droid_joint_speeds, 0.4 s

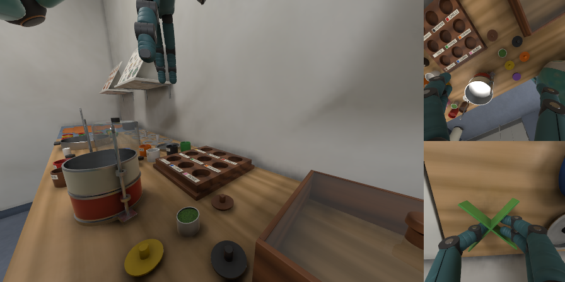R joints 54 74 -41 73 88 -86 -88, 503 -480 55, 7 10 -99, -11 99 10, 19, tips 0 -19 145, 12 17 146, -12 17 146. L joints 81 96 -37 127 -58 107 -66, 290 307 286, -1 1 -100, -57 -82 0, 126, tips 0 82 142, 12 -81 143, -12 -81 142. Torso joints 483. Base. Head 46 14. Camera 173 67 229, 67 70 -25, 72 -70 0

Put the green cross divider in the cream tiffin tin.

[-0.87, 0.70, 0.44, 0.88, 0.70, 0.76, 0.32, 0.97, 0.000, 0.004, 0.000, 0.000, -0.005, -0.002, 0.000, -0.003, 0.000, 0.00, 0.01, 0.00, 0.00, 0.00, 0.00, -0.01, 0.00, 0.000, 0.000, 0.000, 0.000, 0.000, 0.000, 0.000, 0.000, 0.000, -0.001, 0.000, 0.000, 0.000, 0.00, 0.00]
